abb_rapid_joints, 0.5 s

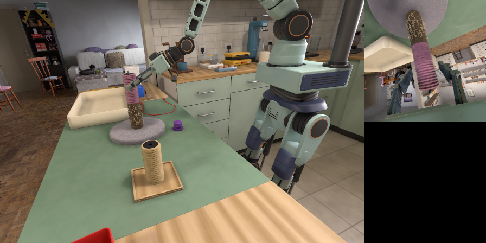R joints 13 38 3 119 1 -36 -3, 680 -111 229, 85 -14 -51, 16 99 -1, 82. Torso joints 444. Base. Camera 627 731 409, -17 -90 -41, -98 21 -5
MoveAbsJ [12.7,38.3,3.2,118.6,0.6,-36.4,-3.1], vmax, fine, tool0;
g_MoveTo 82.5;
Set_torso [443.7];
Set_base [0.0,0.0,0.0];

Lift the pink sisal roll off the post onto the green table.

MoveAbsJ [12.7,38.4,3.2,118.7,0.6,-36.5,-3.1], vmax, fine, tool0;
g_MoveTo 40.2;
